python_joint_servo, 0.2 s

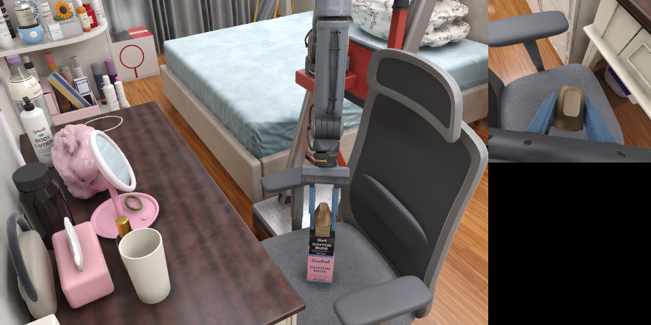R joints -54 37 129 -1 -19 1, 404 465 706, 32 44 -84, 81 -59 0, 46. Torso joints 541. Camera 921 1119 1502, -33 -75 -57, -89 44 -6
arm.servo_j([-0.944, 0.641, 2.258, -0.010, -0.334, 0.014])
arm.gripper.move(0.046)
torso.move(0.541)

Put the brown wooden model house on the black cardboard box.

arm.servo_j([-0.944, 0.642, 2.258, -0.009, -0.334, 0.013])
arm.gripper.move(0.082)
